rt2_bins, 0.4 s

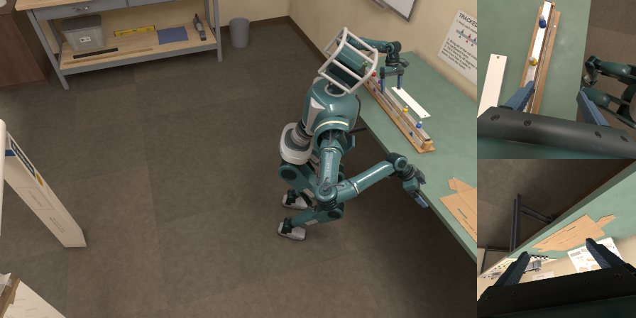R 424 -387 959, 71 -5 -70, 8 100 0, 110. L 335 276 985, 20 -38 -90, -90 -44 -1, 82. Base. Camera -99 -1340 2086, -17 65 -74, 97 22 -3

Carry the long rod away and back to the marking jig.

1 128 128 128 128 128 128 0 128 128 128 128 128 128 65 128 128 128
